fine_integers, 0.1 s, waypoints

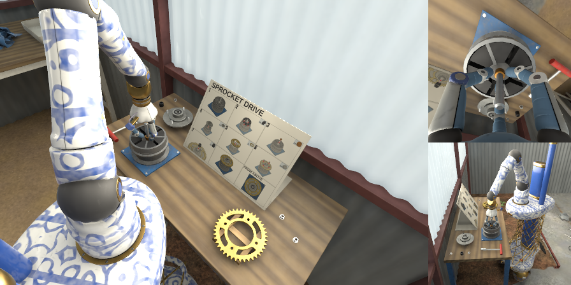R 453 56 108, 0 0 -100, 61 79 0, 28, tips 0 -22 146, 19 11 146, -19 11 146. Base. Camera -161 -244 756, 69 5 -72, 15 -99 7
45303,5640,10812,10148,29717,27,2783,0,-2191,14597,1887,1062,14594,-1939,1076,14648,0,0,0

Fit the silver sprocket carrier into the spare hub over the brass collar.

45305,5650,10803,10147,29717,26,2823,0,-2158,14597,1949,1115,14612,-1949,1096,14644,37,22,1
